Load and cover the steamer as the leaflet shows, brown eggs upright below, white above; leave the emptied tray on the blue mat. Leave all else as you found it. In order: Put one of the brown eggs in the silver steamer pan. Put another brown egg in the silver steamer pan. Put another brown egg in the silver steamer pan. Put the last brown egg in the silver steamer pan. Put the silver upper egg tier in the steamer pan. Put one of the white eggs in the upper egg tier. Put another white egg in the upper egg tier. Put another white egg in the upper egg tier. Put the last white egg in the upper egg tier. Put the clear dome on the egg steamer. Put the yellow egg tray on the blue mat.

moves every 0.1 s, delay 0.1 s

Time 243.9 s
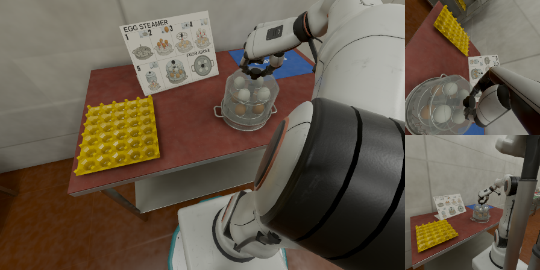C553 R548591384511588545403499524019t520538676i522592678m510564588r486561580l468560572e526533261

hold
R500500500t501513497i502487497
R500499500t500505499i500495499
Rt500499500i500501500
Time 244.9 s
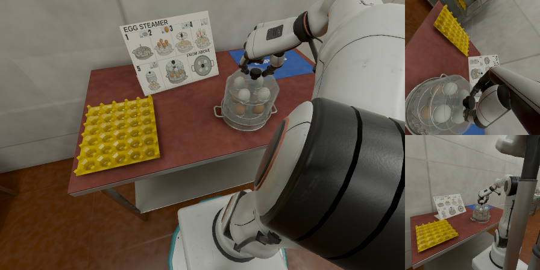C553 R548591384511588545403500524030t520531676i522600678m510563592r486560582l468558575e526533261

Rm499500509r500499504l501498507
Rm499500508r500496506l500500504
R500497500t500498500i500502500m500499507r500497505l500501504
R500488501500501500500t500493500i500507500m500500503l501500502
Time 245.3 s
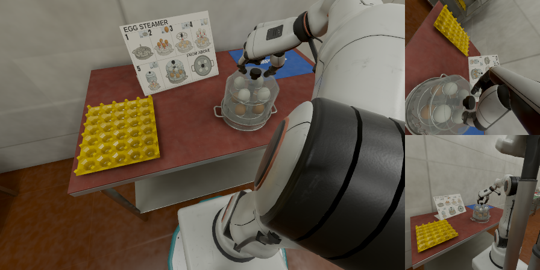C553 R548591384511588545403500524036t521527676i522606678m509562603r486556590l469557581e526533261

R499477503t500488500i500512500m500500502r500500503l501500502
R494466506500503500500t500484500i500516500r500501502
R487463508500504500500t500483500i500517500l500499501
R470479504500505500500t500483500i500517500r500501501l500499501
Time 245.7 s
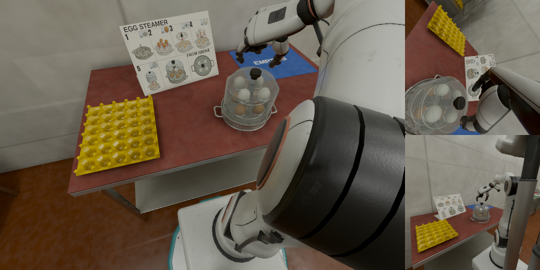C553 R546578387513589545404500528062t521509676i522624678m509562605r486556593l469557583e527533262

R456501498500505500500t500483500i500517500
R448514495501505500500t501486500i500515499l501499501
R448516494502505500500t500486499i500512498
R448517494501505501500
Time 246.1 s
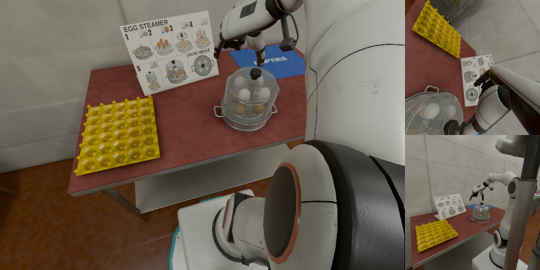C553 R526581386518589543407501536094t521488676i521646677m509562605r486557594l470555584e527535251

R448517493501504501500t500496499
R449517493501504501500
R449517493502504502500
R449518492501504502500
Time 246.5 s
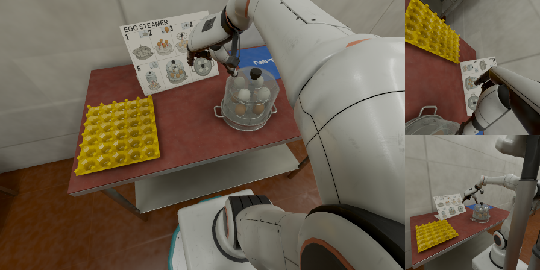C553 R504589383521589541410501544099t521485675i521648676m509562605r486557594l470555584e534537245

R449518491501504501500
R449518490501504501500
R449518488501504502500
R450518487501504502500
